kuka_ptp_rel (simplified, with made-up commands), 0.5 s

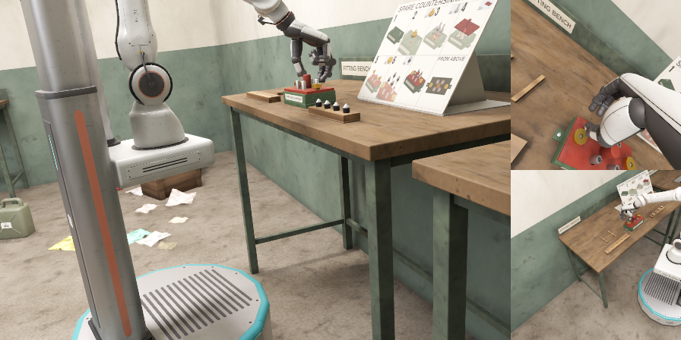R joints 15 -6 124 -8 27 -6, 570 -119 933, 3 -1 -100, 96 -28 3, 27, tips 26 47 175, 34 95 178, 9 95 178, -14 57 94, -30 56 85. Torso joints 400. Base. Camera -375 -1227 1058, 50 82 -28, 83 -55 -11

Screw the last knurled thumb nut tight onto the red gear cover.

PTP_REL {A1 -4.76, A2 -4.01, A3 3.83, A4 -7.60, A5 0.53, A6 10.41}
GRIP(39.9)
SET_thumb({thumb_x -1.7, thumb_y -7.4, thumb_z 0.8})
